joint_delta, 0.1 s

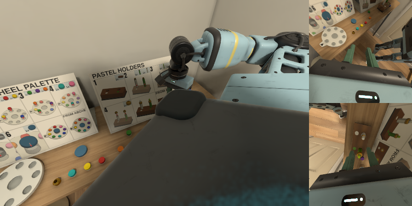R joints 88 101 -66 136 -82 90 129, 269 -417 181, -4 4 -100, 100 -4 -4, 36. L joints 72 80 -46 111 -50 71 121, 412 296 248, 7 -77 -64, -99 -10 2, 34. Torso joints 467. Base. Head -54 46. Camera 121 -66 547, 41 -57 -72, -81 -58 0

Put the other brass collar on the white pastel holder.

R512402543492535559501500 L500500500500500500500500 B500500500
